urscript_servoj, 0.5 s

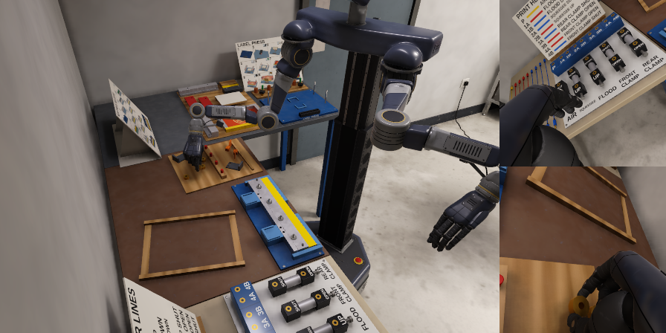R joints 30 27 16 68 29 -87 -79, 483 -401 63, 0 -1 -100, 82 57 -1, 9, tips 15 31 124, 15 65 125, 7 44 64, -10 41 58, -21 40 52. L joints 26 87 90 72 -54 -107 -115, 401 559 274, 0 0 -100, -92 38 0, 96, tips 15 12 123, 21 -106 124, 4 -106 125, -13 -107 122, -28 -104 102. Torso joints 734. Base. Camera 1257 632 1014, -58 -55 -60, -68 73 -1
servoj([0.5221, 0.4739, 0.2783, 1.1933, 0.5024, -1.5218, -1.3841]) # right
rq_move(232) # right
set_thumb([0.015, 0.031, 0.124]) # right
set_index([0.015, 0.065, 0.125]) # right
set_middle([0.007, 0.044, 0.064]) # right
set_ring([-0.010, 0.041, 0.058]) # right
set_little([-0.021, 0.040, 0.052]) # right
servoj([0.4492, 1.5135, 1.5723, 1.2526, -0.9437, -1.8628, -2.0154]) # left
rq_move(0) # left
set_thumb([0.015, 0.012, 0.123]) # left
set_index([0.021, -0.106, 0.124]) # left
set_middle([0.004, -0.106, 0.125]) # left
set_ring([-0.013, -0.107, 0.122]) # left
set_little([-0.028, -0.104, 0.102]) # left
set_torso([0.734])
set_base([0.000, 0.000, 0.0000])

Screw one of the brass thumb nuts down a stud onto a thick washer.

servoj([0.2277, 0.2576, 0.1889, 1.5539, 0.4769, -1.4219, -0.9479]) # right
rq_move(255) # right
set_thumb([0.016, 0.042, 0.121]) # right
set_index([0.017, 0.054, 0.122]) # right
set_middle([0.007, 0.044, 0.062]) # right
set_ring([-0.010, 0.042, 0.057]) # right
set_little([-0.021, 0.041, 0.051]) # right
set_base([0.000, 0.000, 0.0001])
